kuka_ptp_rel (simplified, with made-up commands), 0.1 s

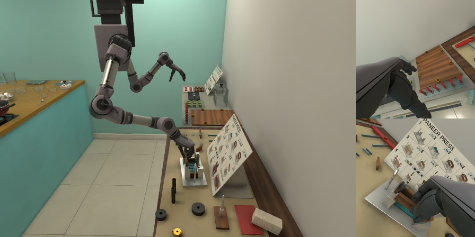R joints -30 41 104 17 -37 27, 339 -482 115, 0 -5 -100, 99 -11 0, 3, tips 15 37 124, 21 55 125, 5 55 126, -12 43 55, -28 40 51. L joints 7 3 131 3 -101 2, 450 280 335, 0 0 -100, -100 0 0, 96, tips 15 12 123, 26 -105 124, 5 -106 125, -16 -106 122, -40 -102 103. Torso joints 683. Base. Camera 89 -1442 788, 19 89 -41, 98 -21 0

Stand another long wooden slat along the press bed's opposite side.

R: PTP_REL {A1 0.08, A2 -0.23, A3 -0.10, A4 -0.29, A5 -0.08, A6 0.20}
R: GRIP(0.0)
